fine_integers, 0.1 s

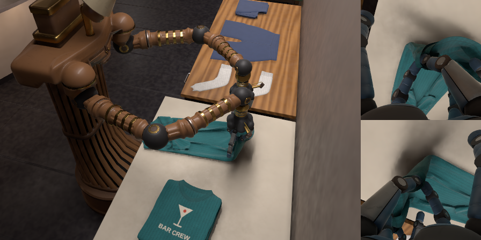R 835 -134 965, 9 1 -100, -96 28 -9, 0, tips 0 -7 180, 115 0 177, 0 11 177, -115 0 177. L 815 77 965, 9 1 -100, 95 -29 9, 0, tips 0 8 180, 115 0 177, 0 -10 177, -116 0 177. Base. Camera 814 -1178 2131, -18 67 -72, 96 26 0
83468,-13428,96525,-18346,24512,-781,0,0,-692,17979,11546,6,17664,-3,1145,17687,-11536,4,17688,81497,7704,96532,24788,18444,1218,0,0,845,17997,11506,-3,17687,44,-1040,17713,-11595,9,17719,0,0,0

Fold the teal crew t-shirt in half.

81497,-13627,98451,-18429,24598,-678,55,0,2204,15906,11509,5,17680,-12,-2305,15103,-11498,4,17705,79569,7522,98529,24861,18477,963,0,0,-2064,15929,11515,-2,17680,48,2430,15087,-11557,4,17736,2,10,-4
